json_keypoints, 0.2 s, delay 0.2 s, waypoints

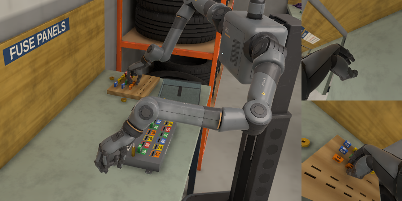R 473 -454 45, 0 0 -100, 88 -48 0, 16, tips 17 31 124, 25 63 124, 6 63 124, -13 40 66. L 668 437 168, -1 1 -100, -98 -17 1, 30, tips 17 -24 124, 26 -70 125, 6 -70 124, -13 -40 67. Base. Camera 740 1327 872, -18 -87 -46, -98 18 5
{"right": {"points": [472.4, -453.7, 164.9, 456.9, -445.7, 44.9, 488.4, -462.7, 45.0], "thumb": [16.8, 30.8, 123.5], "index": [25.0, 63.4, 124.3], "middle": [5.6, 62.8, 124.3], "ring": [-13.1, 40.0, 66.4]}, "left": {"points": [669.3, 435.0, 287.5, 643.1, 432.3, 167.7, 692.6, 441.0, 167.3], "thumb": [16.9, -23.5, 123.6], "index": [25.7, -70.4, 124.7], "middle": [5.6, -70.1, 124.2], "ring": [-13.1, -40.3, 66.6]}, "base": [0.0, 0.0, 0.000]}

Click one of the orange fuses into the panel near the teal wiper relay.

{"right": {"points": [471.8, -454.6, 165.3, 461.8, -448.3, 45.3, 483.1, -459.8, 45.4], "thumb": [16.8, 36.9, 123.5], "index": [24.8, 57.3, 124.3], "middle": [5.6, 55.5, 124.3], "ring": [-13.2, 40.1, 66.1]}, "left": {"points": [668.4, 434.8, 288.0, 642.5, 432.5, 168.1, 692.5, 440.9, 167.8], "thumb": [17.0, -23.2, 123.6], "index": [25.4, -70.6, 124.8], "middle": [5.6, -70.3, 124.3], "ring": [-13.1, -40.3, 66.7]}, "base": [-0.1, 0.0, 0.000]}
